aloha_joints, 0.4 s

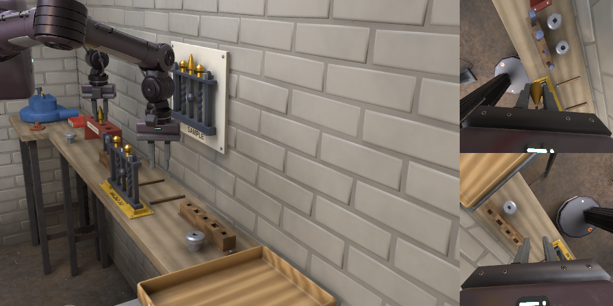R joints 114 66 -128 109 -71 4 61, 432 -340 1040, 0 1 -100, -94 35 1, 26. L joints 104 51 -113 132 -75 -1 60, 345 180 1054, 0 1 -100, 95 -32 0, 24. Torso joints 869. Base. Camera 160 -1477 1458, 37 88 -31, 93 -38 3
[1.821, 0.886, -1.974, 2.295, -1.317, -0.022, 1.053, 0.22, 1.992, 1.147, -2.242, 1.896, -1.243, 0.076, 1.064, 0.24, 0.869, 0.000, 0.000, 0.000]

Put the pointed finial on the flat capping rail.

[1.843, 0.503, -1.955, 2.146, -1.229, 0.061, 1.700, 0.00, 1.993, 1.149, -2.243, 1.899, -1.244, 0.075, 1.064, 0.24, 0.868, 0.000, 0.000, 0.000]
